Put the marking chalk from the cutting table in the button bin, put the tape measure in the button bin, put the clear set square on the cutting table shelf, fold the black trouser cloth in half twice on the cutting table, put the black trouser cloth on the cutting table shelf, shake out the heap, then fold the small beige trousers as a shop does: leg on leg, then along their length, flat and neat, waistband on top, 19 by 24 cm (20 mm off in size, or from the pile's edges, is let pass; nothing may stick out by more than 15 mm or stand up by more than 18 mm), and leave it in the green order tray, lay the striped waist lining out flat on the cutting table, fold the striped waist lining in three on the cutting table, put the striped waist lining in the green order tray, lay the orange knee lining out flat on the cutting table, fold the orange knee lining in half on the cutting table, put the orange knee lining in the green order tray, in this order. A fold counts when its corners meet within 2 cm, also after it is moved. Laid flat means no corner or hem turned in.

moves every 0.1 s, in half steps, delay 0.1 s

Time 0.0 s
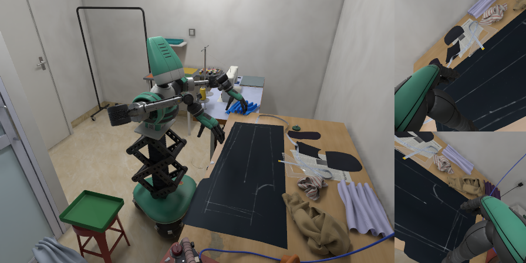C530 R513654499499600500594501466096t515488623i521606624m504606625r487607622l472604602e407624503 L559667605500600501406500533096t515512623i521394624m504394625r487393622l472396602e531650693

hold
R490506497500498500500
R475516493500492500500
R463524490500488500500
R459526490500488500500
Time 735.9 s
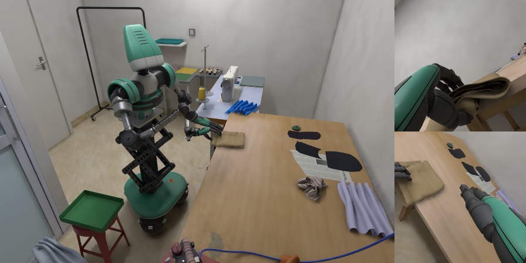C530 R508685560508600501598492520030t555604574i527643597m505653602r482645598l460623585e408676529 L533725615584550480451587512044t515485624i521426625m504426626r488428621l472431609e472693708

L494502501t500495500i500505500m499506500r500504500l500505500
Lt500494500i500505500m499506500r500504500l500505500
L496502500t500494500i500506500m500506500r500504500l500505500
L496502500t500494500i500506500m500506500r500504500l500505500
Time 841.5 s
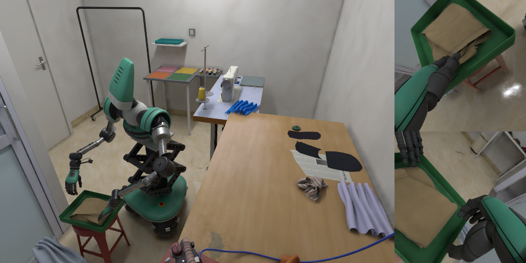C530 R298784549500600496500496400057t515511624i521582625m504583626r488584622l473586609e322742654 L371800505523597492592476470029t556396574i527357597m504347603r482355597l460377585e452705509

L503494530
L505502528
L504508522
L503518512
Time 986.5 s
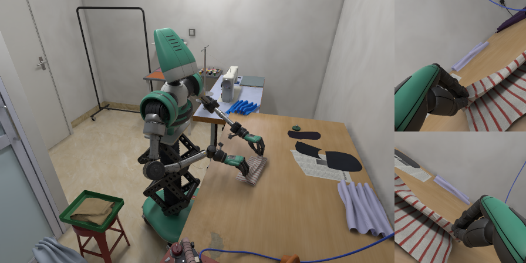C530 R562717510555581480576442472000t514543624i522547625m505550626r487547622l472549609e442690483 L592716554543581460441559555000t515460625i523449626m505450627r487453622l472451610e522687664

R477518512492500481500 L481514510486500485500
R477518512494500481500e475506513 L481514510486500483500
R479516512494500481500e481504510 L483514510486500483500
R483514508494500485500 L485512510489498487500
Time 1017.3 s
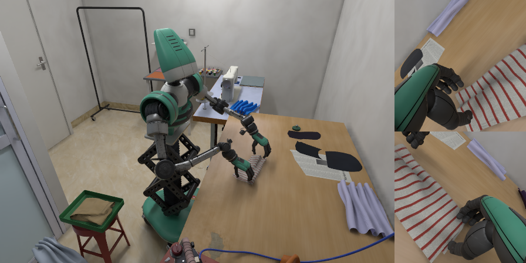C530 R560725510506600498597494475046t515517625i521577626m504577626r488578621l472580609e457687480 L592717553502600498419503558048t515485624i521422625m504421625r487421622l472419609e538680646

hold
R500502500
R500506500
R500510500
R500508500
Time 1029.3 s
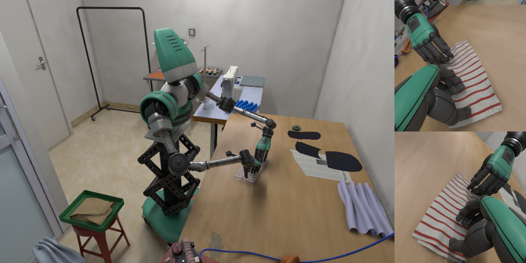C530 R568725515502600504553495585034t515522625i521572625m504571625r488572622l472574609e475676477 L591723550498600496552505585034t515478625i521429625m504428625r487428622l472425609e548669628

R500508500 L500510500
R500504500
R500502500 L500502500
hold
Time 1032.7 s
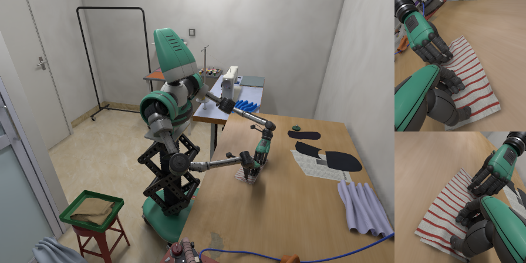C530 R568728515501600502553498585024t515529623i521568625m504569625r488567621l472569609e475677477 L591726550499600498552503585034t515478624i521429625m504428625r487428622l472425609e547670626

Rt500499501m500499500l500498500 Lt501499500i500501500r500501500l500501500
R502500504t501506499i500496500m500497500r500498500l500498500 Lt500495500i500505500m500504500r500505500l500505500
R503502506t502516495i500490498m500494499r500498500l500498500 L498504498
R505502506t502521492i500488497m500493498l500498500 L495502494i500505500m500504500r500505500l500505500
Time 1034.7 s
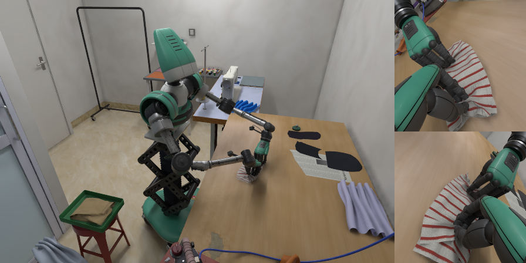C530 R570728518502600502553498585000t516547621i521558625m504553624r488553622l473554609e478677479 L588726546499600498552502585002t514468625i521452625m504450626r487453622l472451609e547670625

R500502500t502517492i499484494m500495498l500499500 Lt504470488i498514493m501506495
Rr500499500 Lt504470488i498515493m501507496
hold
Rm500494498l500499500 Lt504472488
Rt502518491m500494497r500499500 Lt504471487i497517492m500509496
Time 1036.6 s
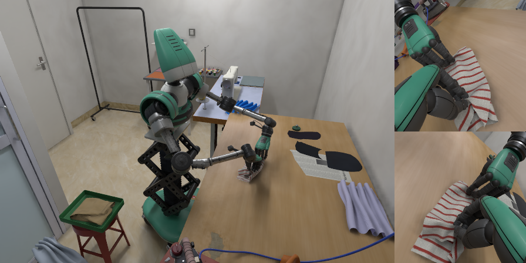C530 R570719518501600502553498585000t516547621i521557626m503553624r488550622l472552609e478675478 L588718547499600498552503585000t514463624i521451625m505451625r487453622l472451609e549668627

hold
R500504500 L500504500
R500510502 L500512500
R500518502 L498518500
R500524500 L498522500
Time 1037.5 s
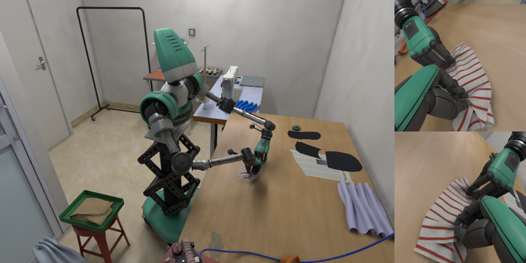C530 R570726518501600502553498585000t516547621i521557626m503553624r488550622l472552609e478677479 L588724546498600498552503585000t514463624i521451625m505451625r487453622l472451609e548669625

L500508500
R500502500
hold
hold
Rt498498500
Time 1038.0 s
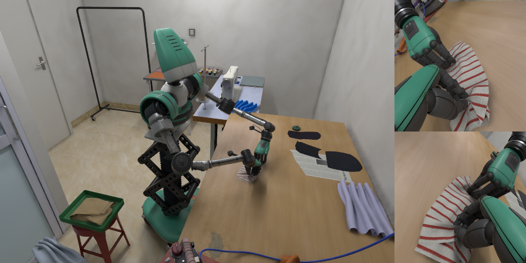C530 R570728519501600502553498585000t516547621i521557626m503553624r488550622l472552609e478678480 L588726546499600498552503585000t514463624i521451625m505451625r487453622l472451609e547670625

Rt496482503
Rt496482503
Rt496482502
Rt498489501
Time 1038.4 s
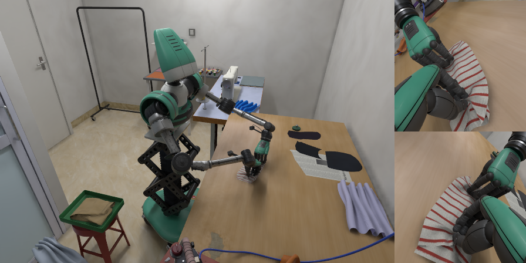C530 R570728519501600502553498585000t512531624i520544620m504548622r488550622l472552609e478678480 L588726546499600498552503585000t514463624i521451625m505451625r487453622l472451609e547670625

Rt499492500
L500502500
hold
hold
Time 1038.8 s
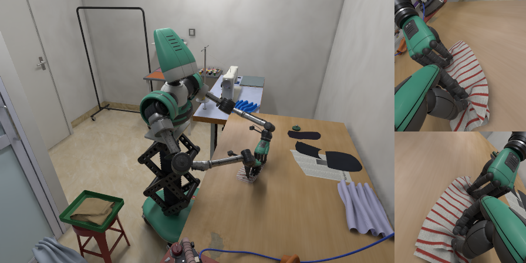C530 R570728519501600502553498585006t511523624i520541619m504547621r488550622l472552609e478678480 L588726546499600498552502585000t514463624i521451625m505451625r487453622l472451609e547670625

Lt501492497
Lt497516501
Lt497516501
Lt498513500
hold
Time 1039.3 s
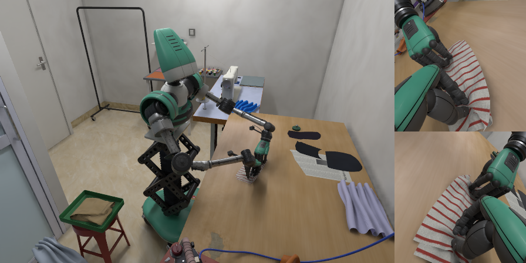C530 R570728519501600502553498585007t511522624i520541619m504547621r488550622l472552609e478678480 L588726546499600498552502585001t510477625i519465619m505458622r487453622l472451609e547670625

hold
Lt501500500
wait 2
Rt498487500i501511505m500509504r500506500l500505500
hold
Ri501511505m500508503l500505500
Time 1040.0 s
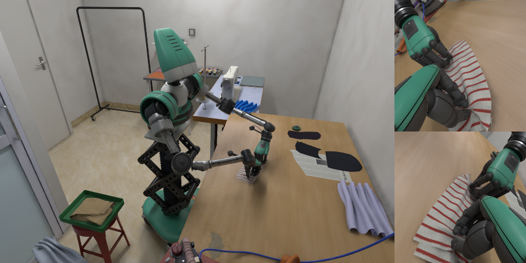C530 R570728519501600502553498585010t511521624i520542620m504549622r488551622l472553609e478678480 L588726546499600498552503585002t511480624i519468617m505459621r487453622l472451609e547670625

Rt499494500i501508503r500504500l500504500
Rr500502500
hold
hold
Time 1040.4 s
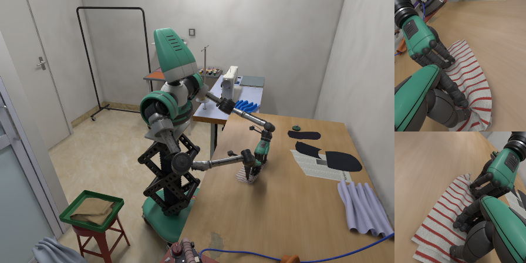C530 R570728519501600502553498585031t509510624i521555625m504556625r488557622l472559609e478678480 L588726546499600498552503585002t511480624i519468617m505459621r487453622l472451609e547670625

Rt500499500
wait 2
Lt498511500i501495503m500494501r501494500l499495500
hold
Lm500494501r501494500
Lt499505499i501495502m499492502r500495500l500495500
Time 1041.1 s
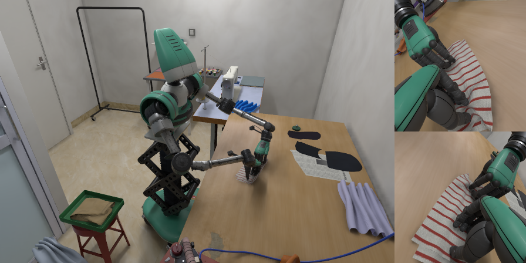C530 R570728519501600502553498585031t509510624i521556626m504557625r488557622l472559609e478678480 L588726546499600498552503585015t509489625i520464620m505454622r488448622l471447609e547670625

Li501495503m499492503r499495500l500495500
Lm499492503
Li500495502l501497500
Li500495502
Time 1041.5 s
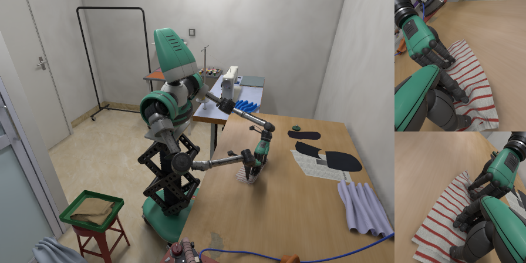C530 R570728519501600502553498585031t509510624i521556626m504557625r488557622l472559609e478678480 L588726546499600498552503585025t509492624i521459622m504445625r487442622l471441609e547670625

Li500495501
Lt500499500i500495501
Li500495501
Li500495501
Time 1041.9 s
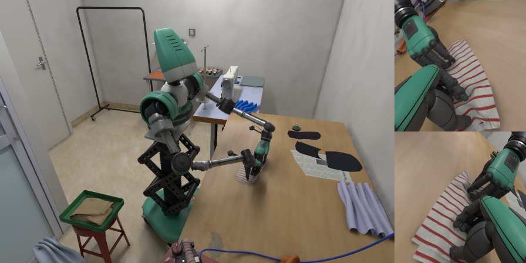C530 R570728519501600502553498585031t509510624i521556626m504557625r488557622l472559609e478678480 L588726546499600498552503585028t509492624i520453623m504444625r487442622l472440609e547670625

Li500495501
Li500495501
Li501494501
Li501495501
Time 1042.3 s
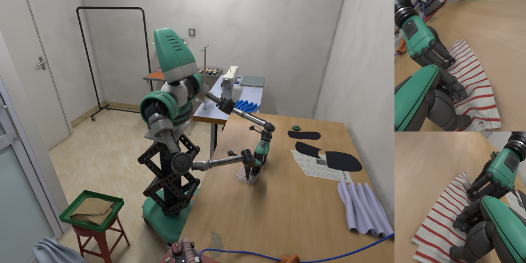C530 R570728519501600502553498585031t509510624i521556626m504557625r488557622l472559609e478678480 L588726546499600498552503585030t509491624i520448625m504444625r487442622l472440609e547670625

hold
hold
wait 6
R500490500 L500488500
R500478500 L500478500
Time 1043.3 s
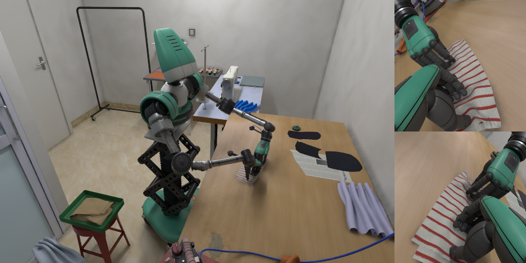C530 R570728519501600502553498585031t509510624i521556626m504557625r488557622l472559609e478678480 L588726546498600498552503585032t509491624i521443625m504444625r487442622l472440609e547670625

R500472500 L500472500
R498474500e503486490 L500476502
R498484500 L500484500
hold
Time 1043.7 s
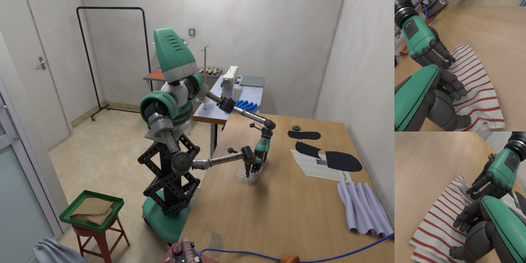C530 R570722519501600502553498585032t509509624i521556626m504557625r488557622l472559609e478676478 L588721546499600498552502585032t509491624i521443625m504444625r487442622l472440609e548669626

hold
hold
R498496498500506500500t506515501i500512500m500512500r500509500l500509500 L500496504500494500500t506485501i500488500m500487500r501491500l500492500
R495492494502514500500t506510501i499516500m500516500r500514500l500516500 L503494508498486500500t506490501i500483500m500484500r501485500l500484500
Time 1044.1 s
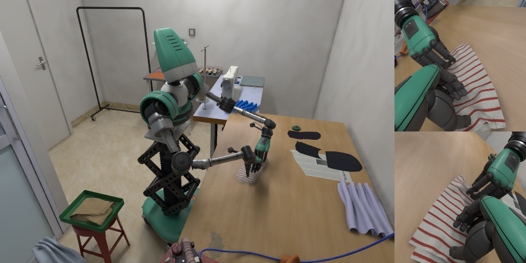C530 R570722519501600502553498585032t509510624i521557626m504557625r488557622l472560609e478675478 L588720546499600498552502585032t509491624i521443625m504443625r487442622l472440609e548669626

R493490489502524500500t505505500i499517500m500513500r500518500l500515501 L505490512498476500500t505498501i500479500m500480500r500480500l500484501
R490488485502530498500i500512500m500512500r500513500l500513500 L508488515498468500500t502505500m500486500l500487500
R489488487502534498500m500507500 L508488515498464500500r500491500l500491499e495506549
R489488487502534498500 L510488515498464500500e495504547
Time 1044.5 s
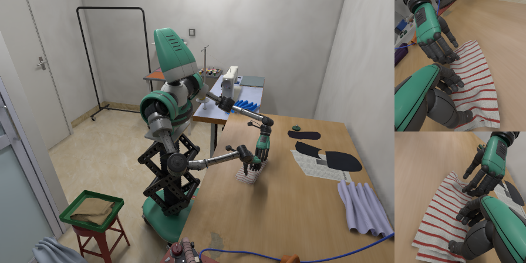C530 R568720516503600503568496574043t515517624i521576626m504574625r488576622l472578610e473675475 L590718549499600497535504594049t515486625i521421626m504422625r487422622l472422610e547671633

R489488487502532500500 L510490515498466500500e492504543
R491490487502532500500 L507490513496466500500
R491492489500534500500 L507492509498466500500
R491496491500534500500 L505496508500466502500
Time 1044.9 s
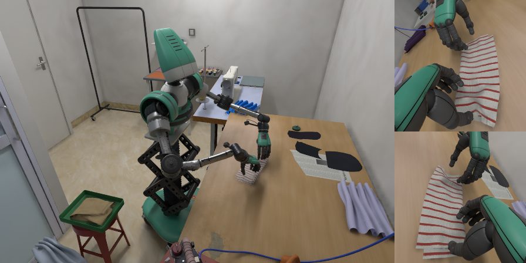C530 R566718513504600503584495555046t515517624i521577626m504577625r488577622l472580609e466675472 L592716551500600494509506599051t515487625i521420626m504420625r488420622l472418609e546671642

R489498493500532500500 L505496506500464500500
R491496491500532500500 L505498506500464500500
R491496493500532500500 L505498506500466500500
R491498493500532500500 L507498507500466500500
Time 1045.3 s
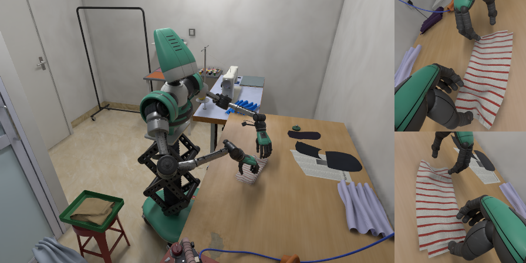C530 R565717512505600502594495533046t515517624i521577626m504577625r488577622l472580609e462676471 L593716553501600495483505598052t515487625i521420626m504420625r488419622l472418609e544672648

R491498493500534500500 L507498505500466500500
R491498491500534500500 L507496505500464500500
R493500495500532500500 L505498506500464500500
R494502497500530500500 L502500504500466500500
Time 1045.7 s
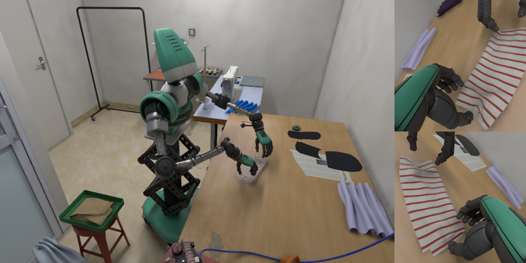C530 R563717510505600501600495508046t515517624i521577626m504577625r488577622l472580609e459678472 L594715554502600495458505591052t515487625i521420626m504420625r488419622l472418609e542673651

R496502496500530500500 L502502500500466500500
R496502496500530500500 L502502500502464500500e498504496
R496502496500532500500 L502502500502464502500
R496502496500530500500 L504500500502466502500
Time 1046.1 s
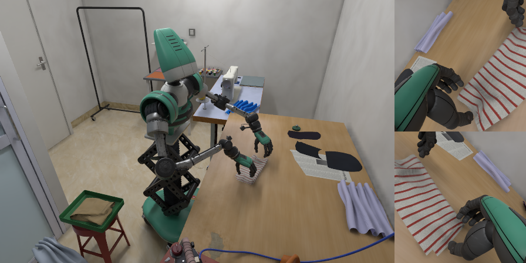C530 R562718509506600500599494486046t515517624i521577626m504577625r488577622l472580609e458681475 L595716555503600497436505577052t515487625i521420626m504420625r488419622l472418609e541675651

R496502498500524502500 L502502500500474502500
R498500498500518502500 L502502500500480500500
hold
hold
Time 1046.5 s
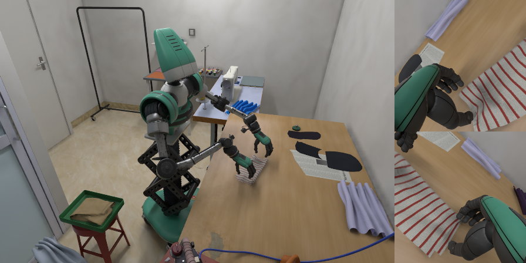C530 R561718509505600499595495470046t515517624i521577626m504577625r488577622l472580609e459684478 L596716554503600497423504564052t515487625i521420626m504420625r488419622l472418609e541677649

hold
R498504502500496500500
R498508504500490500500
R498514504498484500500e493490487
R500516504498480498500
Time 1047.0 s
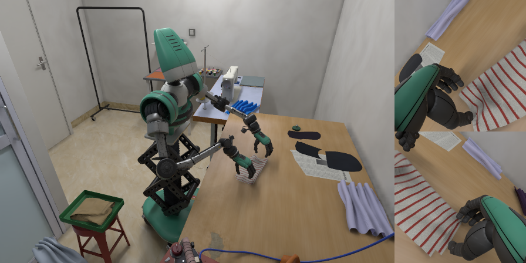C530 R561719509505600499596495473046t515517624i521577626m504577625r488577622l472580609e459684478 L596716554503600497423504564052t515487625i521420626m504420625r488419622l472418609e540677649

R500518502500480498500
R498520504502482500500
R498520502500488500500
R500520500
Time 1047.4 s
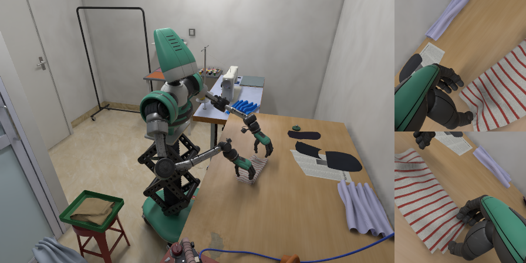C530 R561723510505600499599495486046t515517624i521577626m504577625r488577622l472580609e457682475 L596716554503600497423504564052t515487625i521420626m504420625r488419622l472418609e540677649

R500518500
R500514502
hold
hold
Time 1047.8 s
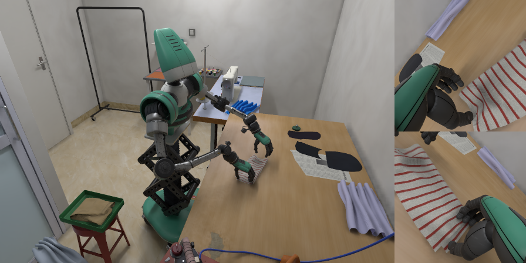C530 R561727510505600499599494489046t515517624i521577626m504577625r488577622l472580609e457683476 L596716554503600497423504564052t515487625i521420626m504420625r488419622l472418609e540677649

hold
R500500500
R500502500
hold
hold
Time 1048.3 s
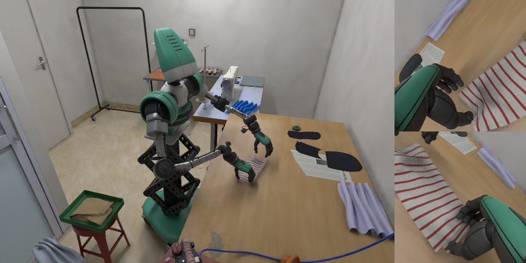C530 R561727510506600499599494489046t515517624i521577626m504577625r488577622l472580609e457683476 L596716554503600497423504564052t515487625i521420626m504420625r488419622l472418609e540677649

hold
hold
R500502500
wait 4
R498502500
hold
hold
Rt501499501
hold
R500502498500502500500
R500502498500508500500
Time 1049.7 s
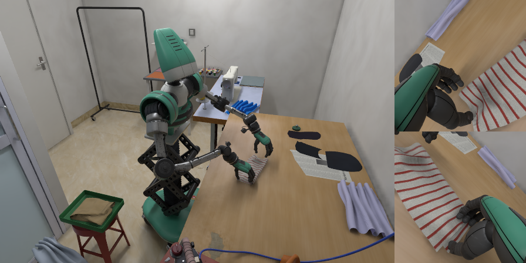C530 R561727510505600499599494489045t515517625i521577626m504577625r488577622l472580609e457683476 L596716554503600497423504564052t515487625i521420626m504420625r488419622l472418609e540677649

R500502496500514500500
R500502496500516500500
R500502496500514500500t500498500
R500502498500510500500
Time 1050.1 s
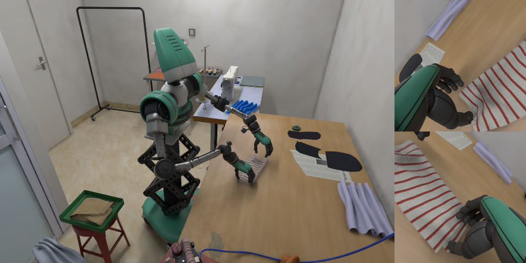C530 R561727509505600499598495480045t515517625i521577626m504577625r488577622l472580609e457684477 L596716554503600497423504564052t515487625i521420626m504420625r488419622l472418609e540677649

hold
hold
Ri500508500m500508500r500509500l502501500
Ri500512500m500511501r500511500l503499501
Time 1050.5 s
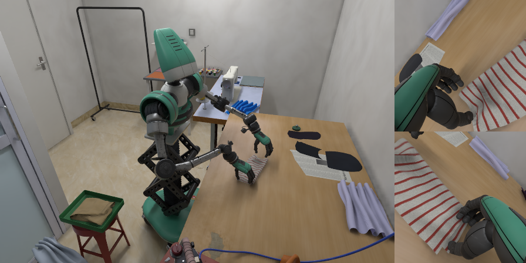C530 R561727509505600499597495476046t515517625i521577626m504577625r488578622l472580609e457685478 L596716554503600497423504564052t515487625i521420626m504420625r488419622l472418609e540677649

Ri500512500m500511501r500511500
Ri500509500m500510500r500507500l501501500
Rl500503500
Rl499504500
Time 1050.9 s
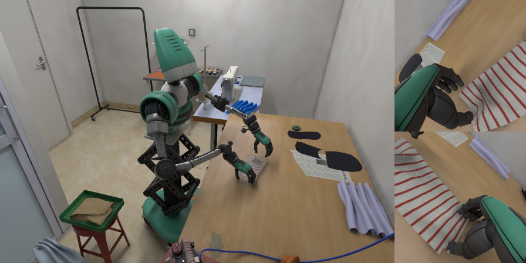C530 R561727509505600499597495476060t515517625i521591626m504591626r488590622l475580610e457685478 L596716554503600497423504564052t515487625i521420626m504420625r488419622l472418609e540677649

hold
Rl499503500
Rl500504499
Rl500504499
Rl499504499
Rl499502500
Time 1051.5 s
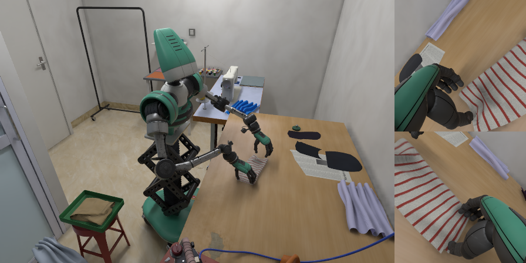C530 R561727509505600499597495476062t515516625i521593626m504593626r488591622l474588609e457685478 L596716554503600497423504564052t515487625i521420626m504420625r488419622l472418609e540677649

Rl499502500 L500500500500498500500
Rl500502499 L498502502500494500500
Rl500503499 L496506504500490500500
L494512505500484500500
L492516505500480500500
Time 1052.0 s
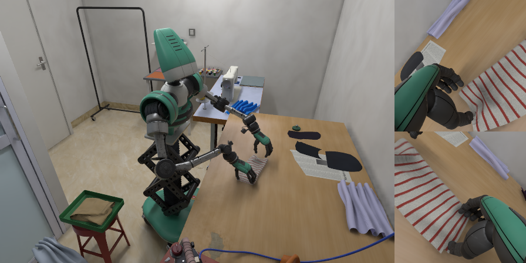C530 R561727509505600499597495476062t515516625i521593626m504593626r488591622l473589609e457685478 L595717555503600498421504561052t515487625i521420626m504420625r488419622l472418609e540677649

L492518505500480500500
L494520505500484500500
L496522502502490502500
L500522502
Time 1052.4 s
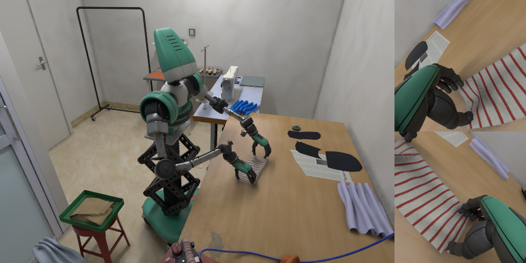C530 R561727509505600499597495476062t515516625i521593626m504593626r488591622l473593608e457685478 L594721556503600498413504550052t515487625i521420626m504420625r488419622l472418609e538680648

L500518500
L500514500
hold
hold
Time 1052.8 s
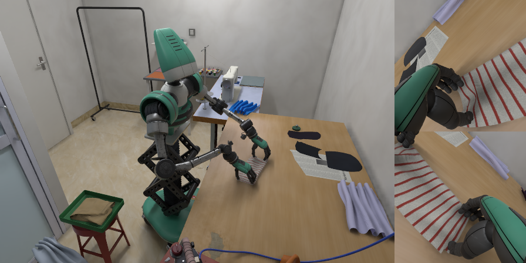C530 R561727509505600499597495476062t515516625i521593626m504593626r488591622l473593608e457685478 L594724556503600499412503548052t515487625i521420626m504420625r488419622l472418609e537681647

hold
L500500500
L500502500
hold
hold
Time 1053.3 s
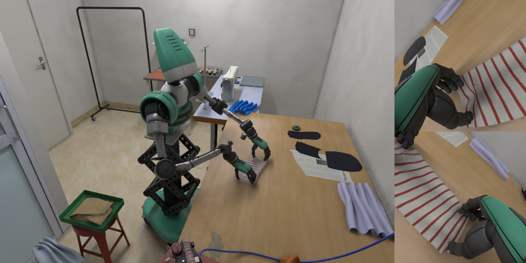C530 R561727509505600499597495476062t515516625i521593626m504593626r488591622l473593608e457685478 L594725556503600499412503548052t515487625i521420626m504420625r488419622l472418609e537681647

hold
L500500500
L500502500
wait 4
L500502500
hold
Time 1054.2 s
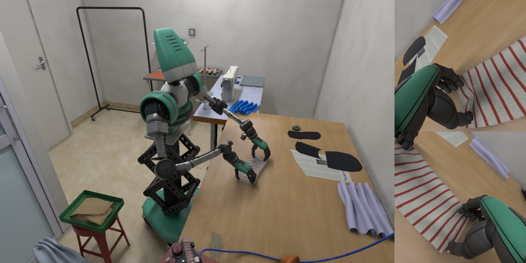C530 R561727509505600499597495476062t515516625i521593626m504593626r488591622l473593608e457685478 L594726556503600499412503548052t515487625i521420626m504420625r488419622l472418609e537682647

hold
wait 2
L500502500
hold
hold
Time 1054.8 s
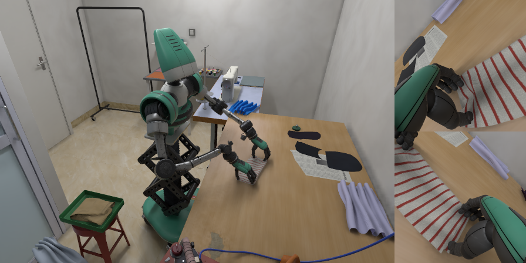C530 R561727509505600499597495476062t515516625i521593626m504593626r488591622l473593608e457685478 L594726556503600499412503548052t515487625i521420626m504420625r488419622l472418609e537682647

hold
hold
L500502500
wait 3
L500504500
Lt501499499
hold
R500502500
hold
Li499499500
Lt500499501
hold
L500500500
hold
Rt500498500
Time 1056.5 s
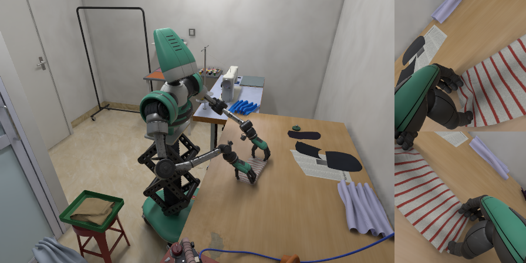C530 R561727509505600499597495476061t515517625i521593626m504593626r488591622l473593608e457685478 L594726556502600499412503548051t515486624i521419626m504420625r488419622l472418609e537682647

hold
Lt501500500
Lt499511500
Lt498515500
Lt498514500
hold
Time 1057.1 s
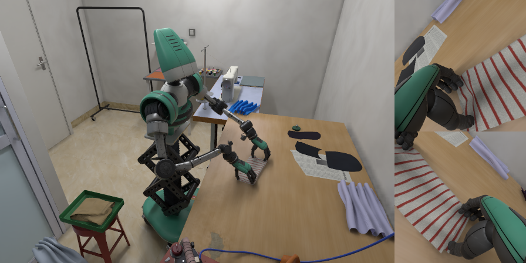C530 R561727509505600499597495476062t515516624i521593626m504593626r488591622l473593608e457685478 L594726556502600499412503548062t514496625i521419626m504420625r488419622l472418609e537682647

hold
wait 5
R500504500500504504500
R500504498503506508500
hold
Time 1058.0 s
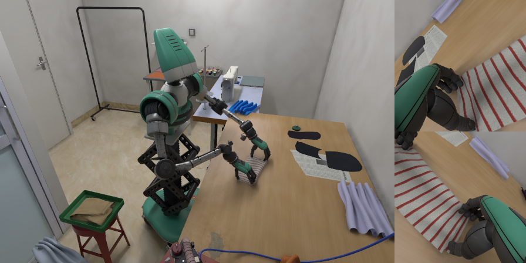C530 R561728509504600499597496475061t515517624i521593626m504593626r488591622l473593608e458685479 L594726556503600499412503548066t513501625i521419626m504420625r488419622l472418609e537682647

R500504500500502502500
Lt500501500
hold
Ri499502500m500508500r500508500l500506497
